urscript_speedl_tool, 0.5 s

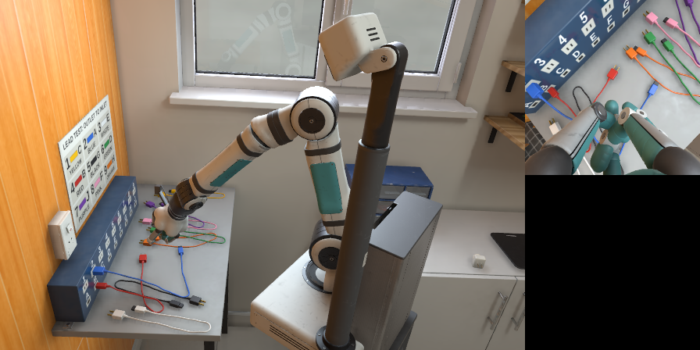R -278 798 1045, -47 82 34, 85 53 -9, 22, tips 0 24 108, -22 9 81, 14 19 147, 4 -8 128, -23 -8 147. Base. Camera 944, 3 48 88, 100 -5 0

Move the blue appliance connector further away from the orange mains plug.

speedl(in_tool([0.097, 0.132, 0.097, -0.39, 0.54, 0.66]), a=5)
rq_move(210)
set_thumb([0.000, 0.000, 0.000])
set_index([0.000, 0.000, 0.000])
set_middle([0.000, 0.000, 0.000])
set_ring([0.000, 0.000, 0.000])
set_little([0.000, 0.000, 0.000])
set_base([0.000, 0.000, 0.000])
